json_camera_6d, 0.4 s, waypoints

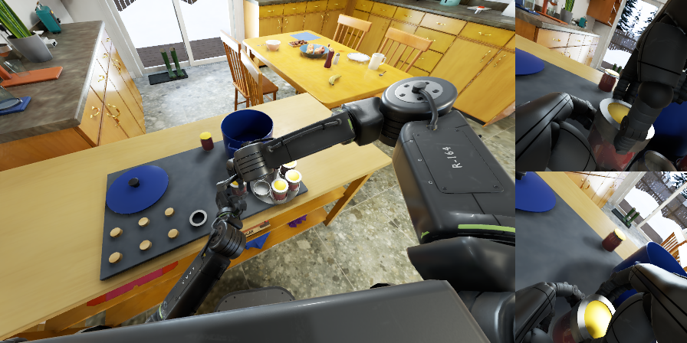R -65 30 557, 0 63 78, -47 -69 56, 48, tips 12 9 105, 20 70 105, 6 71 106, -8 36 47, -18 35 43. L -66 58 591, 48 -30 82, 84 42 -33, 47, tips 12 -9 105, 20 -68 105, 6 -68 105, -8 -35 48, -18 -34 44. Base. Camera 583, 0 -62 -79
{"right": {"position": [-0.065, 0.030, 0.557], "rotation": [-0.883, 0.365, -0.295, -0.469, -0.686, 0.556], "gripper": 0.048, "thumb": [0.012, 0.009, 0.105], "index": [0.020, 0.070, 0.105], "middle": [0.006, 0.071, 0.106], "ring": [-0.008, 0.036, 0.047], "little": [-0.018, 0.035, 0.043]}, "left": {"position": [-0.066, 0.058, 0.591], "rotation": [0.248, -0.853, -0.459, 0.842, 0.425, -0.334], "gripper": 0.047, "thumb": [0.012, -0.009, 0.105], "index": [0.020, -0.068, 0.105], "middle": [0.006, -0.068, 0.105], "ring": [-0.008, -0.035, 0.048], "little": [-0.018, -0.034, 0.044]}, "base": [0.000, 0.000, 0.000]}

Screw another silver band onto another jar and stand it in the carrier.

{"right": {"position": [-0.066, 0.028, 0.557], "rotation": [-0.843, 0.422, -0.334, -0.538, -0.664, 0.519], "gripper": 0.033, "thumb": [0.016, 0.046, 0.094], "index": [0.018, 0.051, 0.102], "middle": [0.005, 0.050, 0.100], "ring": [-0.009, 0.035, 0.047], "little": [-0.018, 0.035, 0.043]}, "left": {"position": [-0.066, 0.058, 0.591], "rotation": [0.265, -0.842, -0.471, 0.818, 0.454, -0.353], "gripper": 0.052, "thumb": [0.012, -0.005, 0.104], "index": [0.020, -0.071, 0.105], "middle": [0.005, -0.070, 0.105], "ring": [-0.008, -0.034, 0.049], "little": [-0.018, -0.034, 0.045]}, "base": [0.000, 0.000, 0.000]}
